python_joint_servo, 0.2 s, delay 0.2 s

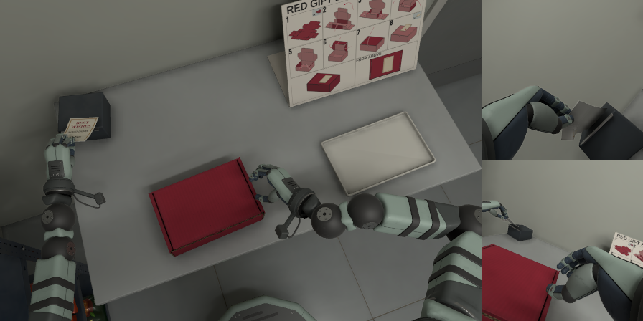R joints 57 53 115 133 37 50 -44, 479 -65 156, 26 54 -80, 96 -4 29, 31, tips 13 18 104, 17 60 105, 3 61 105, -11 62 102. L joints 53 48 113 64 -17 -2 -108, 730 335 137, 80 -14 -58, -57 10 -81, 0, tips 13 -34 104, 18 -42 105, 4 -43 105, -10 -37 101. Torso joints 781. Base. Camera 237 63 1038, 33 -12 -93, -30 -95 2
right.servo_j([0.999, 0.933, 2.012, 2.321, 0.643, 0.880, -0.766])
right.gripper.move(0.031)
right.move_thumb(0.013, 0.018, 0.104)
right.move_index(0.017, 0.060, 0.105)
right.move_middle(0.003, 0.061, 0.105)
right.move_ring(-0.011, 0.062, 0.102)
left.servo_j([0.921, 0.841, 1.972, 1.120, -0.305, -0.036, -1.892])
left.gripper.move(0.000)
left.move_thumb(0.013, -0.034, 0.104)
left.move_index(0.018, -0.042, 0.105)
left.move_middle(0.004, -0.043, 0.105)
left.move_ring(-0.010, -0.037, 0.101)
torso.move(0.781)
base.move(0.000, 0.000, 0.000)

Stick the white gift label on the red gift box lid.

right.servo_j([0.999, 0.933, 2.011, 2.320, 0.643, 0.879, -0.766])
right.move_thumb(0.013, 0.017, 0.104)
right.move_index(0.017, 0.061, 0.105)
left.servo_j([1.033, 0.967, 1.959, 1.311, -0.193, 0.080, -1.839])
left.move_thumb(0.013, -0.044, 0.100)
left.move_index(0.017, -0.033, 0.101)
left.move_middle(0.004, -0.040, 0.103)
left.move_ring(-0.010, -0.038, 0.101)
